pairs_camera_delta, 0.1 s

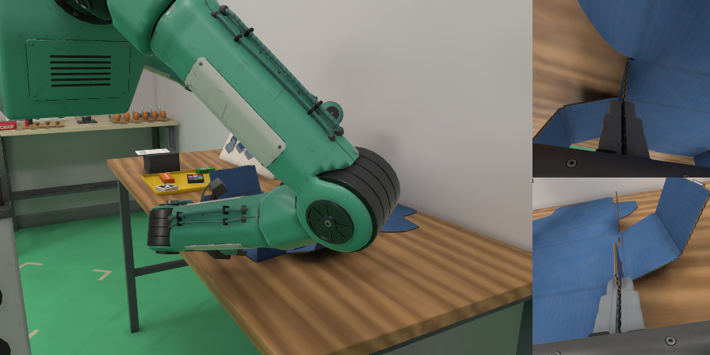R -5 120 911, 78 15 60, 57 21 -79, 2. L 86 15 1258, -42 90 -6, 56 21 -80, 2. Base. Camera 392, 0 -97 -25

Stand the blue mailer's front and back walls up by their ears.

R: position x=-2 y=+0 z=+2 rotation rx=-0.1 ry=-0.1 rz=+0.1 grip=-2 | L: position x=+1 y=+0 z=+0 rotation rx=+0.1 ry=+0.0 rz=+0.0 grip=-2 | base forward=+0 left=+0 turn_left=+0.0
